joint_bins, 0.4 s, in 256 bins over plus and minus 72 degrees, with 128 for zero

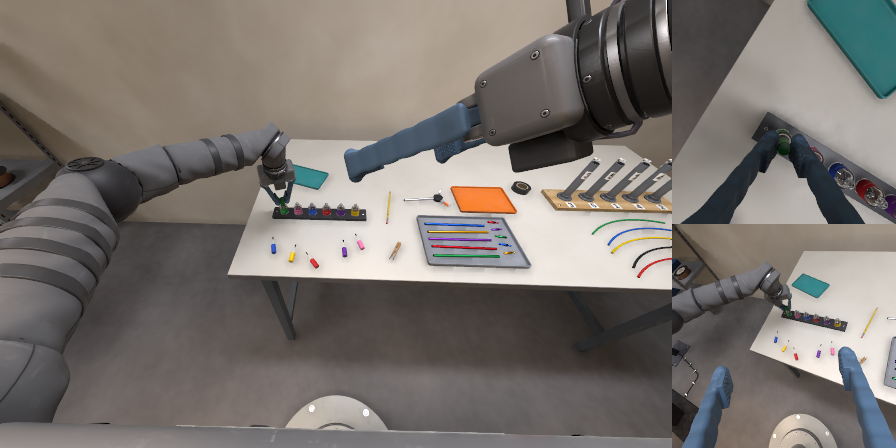R joints 100 42 -43 143 -124 117 37, 351 -74 467, 56 47 -69, 51 -85 -16, 124. L joints 85 25 -98 68 -130 85 43, 707 196 74, 26 9 -96, 36 -93 1, 13. Camera 98 1 625, 67 1 -74, 2 -100 0

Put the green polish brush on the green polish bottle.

128 128 128 128 128 128 128 255 127 135 130 126 151 114 49 1
